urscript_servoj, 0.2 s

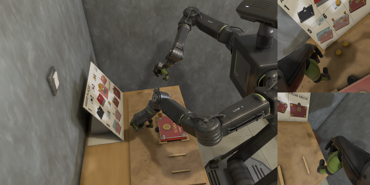R joints 113 55 -125 124 -121 88 -59, 442 -303 129, 1 0 -100, 64 -77 1, 21, tips 17 22 106, 17 72 108, 7 43 74, -10 41 65, -21 39 60. L joints 80 22 -91 86 -133 68 -112, 583 37 75, -1 -1 -100, -100 9 1, 21, tips 17 -21 107, 17 -72 108, 6 -44 74, -10 -40 67, -22 -39 60. Torso joints 418. Base. Camera 550 970 992, 2 -80 -59, -99 6 -11
servoj([1.9795, 0.9638, -2.1770, 2.1668, -2.1104, 1.5413, -1.0239]) # right
rq_move(200) # right
set_thumb([0.017, 0.022, 0.106]) # right
set_index([0.017, 0.072, 0.108]) # right
set_middle([0.007, 0.043, 0.074]) # right
set_ring([-0.010, 0.041, 0.065]) # right
set_little([-0.021, 0.039, 0.060]) # right
servoj([1.3885, 0.3814, -1.5809, 1.5025, -2.3221, 1.1832, -1.9564]) # left
rq_move(198) # left
set_thumb([0.017, -0.021, 0.107]) # left
set_index([0.017, -0.072, 0.108]) # left
set_middle([0.006, -0.044, 0.074]) # left
set_ring([-0.010, -0.040, 0.067]) # left
set_little([-0.022, -0.039, 0.060]) # left
set_torso([0.418])
set_base([0.000, 0.000, 0.0000])

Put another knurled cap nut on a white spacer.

set_index([0.016, 0.072, 0.108]) # right
set_middle([0.007, 0.044, 0.073]) # right
set_ring([-0.010, 0.041, 0.066]) # right
servoj([1.3620, 0.2536, -1.5935, 1.3185, -2.3125, 1.0929, -2.0358]) # left
set_little([-0.021, -0.039, 0.060]) # left
set_base([0.000, 0.000, -0.0002])
